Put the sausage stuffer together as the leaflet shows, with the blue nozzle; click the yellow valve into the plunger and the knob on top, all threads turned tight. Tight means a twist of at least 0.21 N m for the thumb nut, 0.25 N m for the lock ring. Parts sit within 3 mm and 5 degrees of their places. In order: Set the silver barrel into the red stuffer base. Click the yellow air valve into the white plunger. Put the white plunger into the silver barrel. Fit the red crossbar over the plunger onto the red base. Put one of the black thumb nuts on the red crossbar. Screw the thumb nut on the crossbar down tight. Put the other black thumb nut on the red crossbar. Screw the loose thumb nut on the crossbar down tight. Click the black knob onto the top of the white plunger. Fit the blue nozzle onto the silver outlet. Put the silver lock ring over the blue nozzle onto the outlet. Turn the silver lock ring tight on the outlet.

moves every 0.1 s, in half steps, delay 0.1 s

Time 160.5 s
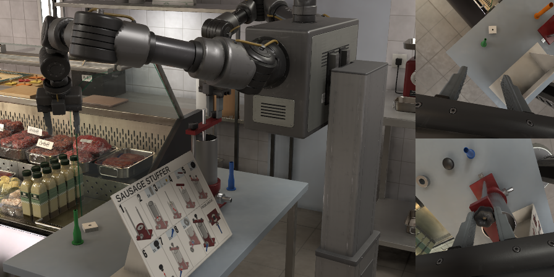C517 R507629741500600500573500432031e548535779 L404609625495593537599500514059e444536550

R501500502500622500500e503506503
R501500502500610500500
R501500502500592500500
R501500502500558500500
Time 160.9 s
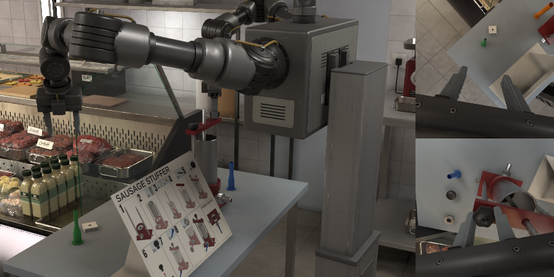C517 R507629742500600500492500400031e548537780 L404609625495593537599500514059e444536550

R501500502500526500500
hold
hold
R501500502500496500510
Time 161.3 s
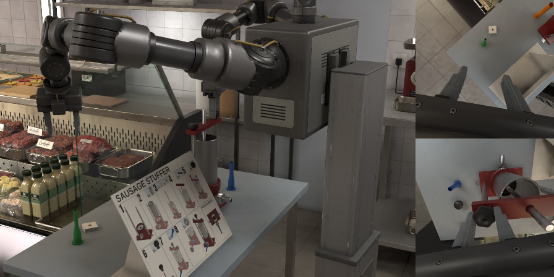C517 R507629742500600500466500406031e548538780 L404609625495593537599500514059e444536550

R501500502500486500500
R501500502500458500500
R501500502500428500500
R502500499500402500500e497490497
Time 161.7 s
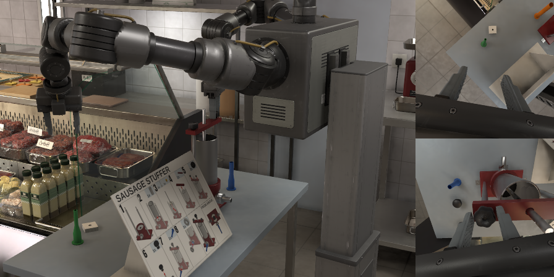C517 R507629742500600500477500403042e548538780 L404609625495593537599500514059e444536550

R502500499500388500500
R500498500500380500500
R499500498500378500500e499488496
R500500500501378502500
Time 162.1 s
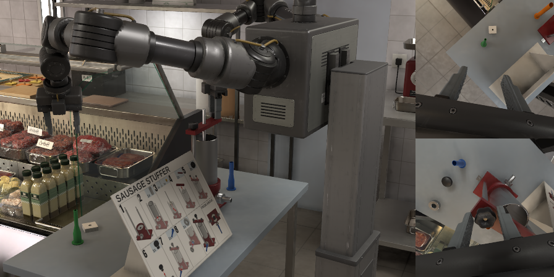C517 R507629742500600500538500408041e548536780 L404609625495593537599500514059e444536550

R500500500501378502500
R500498500500378500500e499488496
R500500500500380500500
R501500502500378500500
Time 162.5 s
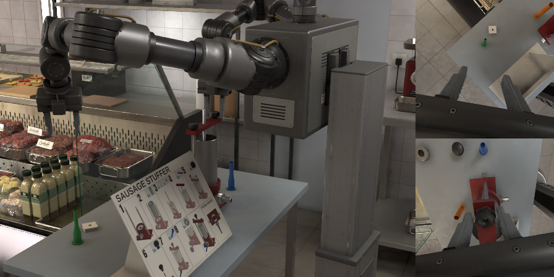C517 R507629742499600500594501466041e548534779 L404609625495593537599500514059e444536550

R502500499500378500500e499488496
R500500500500378500500
R500500500500378500500
R500498500501380502500
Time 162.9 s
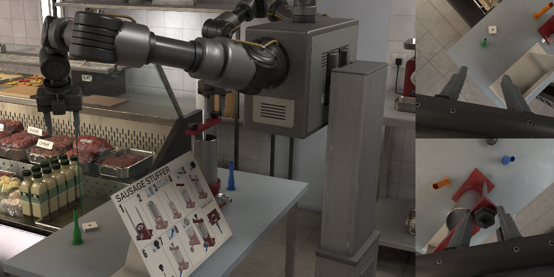C517 R507629742500600500583500556041e548532778 L404609625495593537599500514059e444536550

R500498500501380502500e498488494
R501500502500378500500
R501500502500378500500
R502500499500378500500e498488494
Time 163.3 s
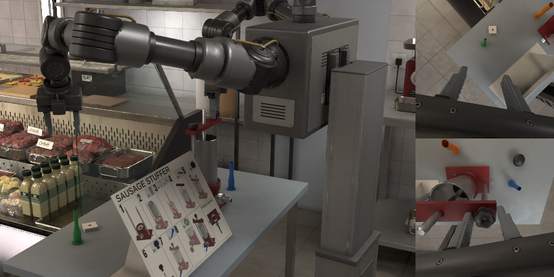C517 R507629742500600500525500597041e547530777 L404609625495593537599500514059e444536550

R500500500500378500500
R500500500500376500500
R500500500500378500500e499486493
R500500500500378500500
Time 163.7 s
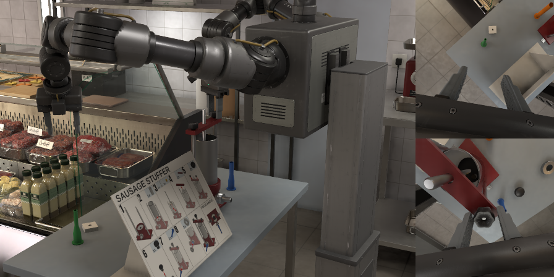C517 R507629742500600500437500578041e547528776 L404609625495593537599500514059e444536550

R500498500500378500500
R500498500500390500500
R502500499500406500460
R502500499500446500460
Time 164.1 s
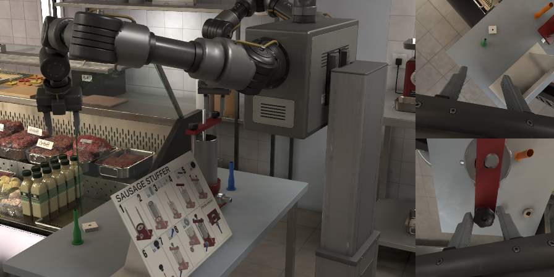C517 R507629742500600500400500508041e547526775 L404609625495593537599500514059e444536550

R500500500500488500460
R500500500500536500468e500498500
R500500500500572500500
R500500500500600500500
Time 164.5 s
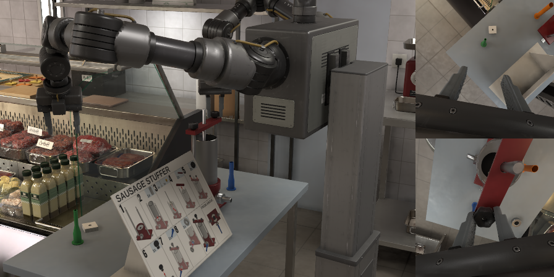C517 R507629742500600500401500488031e546526775 L404609625495593537599500514059e444536550

R500500500500614500500e502508506
R500500500500620500500
R500500500500622500500
R498500501500624500500e502510506
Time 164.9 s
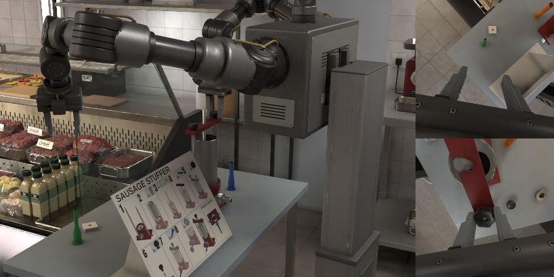C517 R507629742500600500421500561031e547527776 L404609625495593537599500514059e444536550

R498500501500622500500
R498500501500622500500
R498500501500624500500e502510506
R498500501500624500500
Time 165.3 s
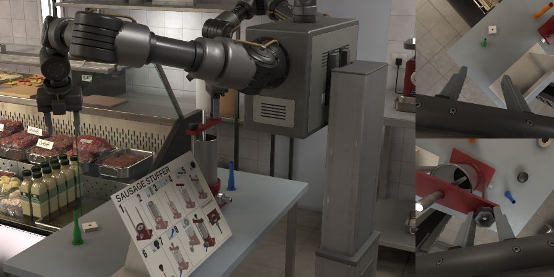C517 R507629742500600500492500600031e547530777 L404609625495593537599500514059e444536550

R498500501500622500500e503504503
R498500501498622501500
R498500501498622501500
R500500503500622500500
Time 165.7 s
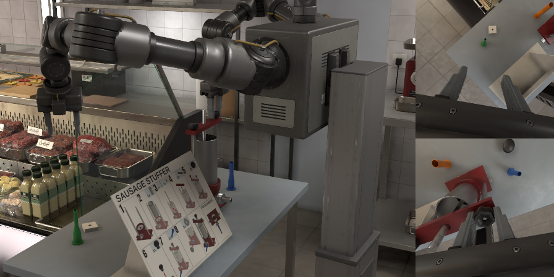C517 R507629742500600500561500580031e547531778 L404609625495593537599500514059e444536550

R500500503500622500500e501506504
R500500503500622500500
R500500503500622500500
R500500503500624500500e504508505
